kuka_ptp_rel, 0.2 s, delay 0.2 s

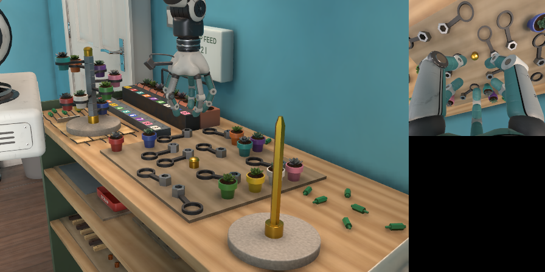R joints -30 33 102 0 45 2, 530 271 174, 0 0 -100, 89 46 0, 61, tips 0 -42 147, 34 -11 147, 22 30 147, -22 29 147, -34 -11 147. Torso joints 804. Camera 160 -844 504, 33 89 -33, 94 -35 0

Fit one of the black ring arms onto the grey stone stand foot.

PTP_REL {A1 -1.02, A2 3.92, A3 -2.94, A4 0.26, A5 -1.11, A6 10.83}
GRIP(48.5)
SET_thumb({thumb_x 0.0, thumb_y 1.0, thumb_z -1.5})
SET_index({index_x -5.6, index_y 2.0, index_z -1.7})
SET_middle({middle_x -3.9, middle_y -4.5, middle_z -1.7})
SET_ring({ring_x 3.9, ring_y -4.5, ring_z -1.7})
SET_little({little_x 5.8, little_y 2.1, little_z -1.9})
